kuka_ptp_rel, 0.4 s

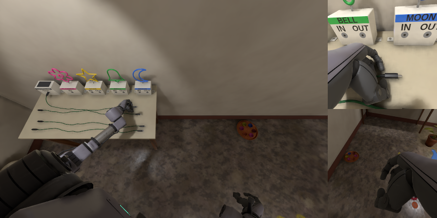R joints -26 6 134 -13 -79 80, 333 -323 138, 31 33 -89, 40 -90 -19, 10, tips 16 29 108, 22 64 110, 5 43 74, -11 40 66, -27 38 60. L joints -18 27 89 -3 -35 89, 409 477 -1, 39 -29 -87, -51 -86 5, 10, tips 15 -29 108, 22 -64 109, 5 -44 74, -11 -40 67, -27 -38 60. Torso joints 540. Base. Head 36 64. Camera 210 36 832, 35 26 -90, 59 -81 0

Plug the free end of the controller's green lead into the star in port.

R: GRIP(9.7)
L: GRIP(0.4)
L: SET_thumb({thumb_x 0.3, thumb_y -7.1, thumb_z -0.5})
L: SET_index({index_x 0.0, index_y 4.7, index_z 0.0})
